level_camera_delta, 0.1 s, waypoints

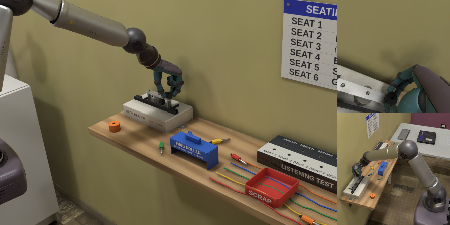R -48 603 1333, -1 100 -1, 85 1 53, 18, tips 17 30 124, 23 64 125, 6 63 125, -10 40 57, -21 41 52. Base. Camera 701, -3 45 89, 100 8 0

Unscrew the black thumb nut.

R501501500500463499485t499515496i499494499m500494498r500500500l500501499 B500500500
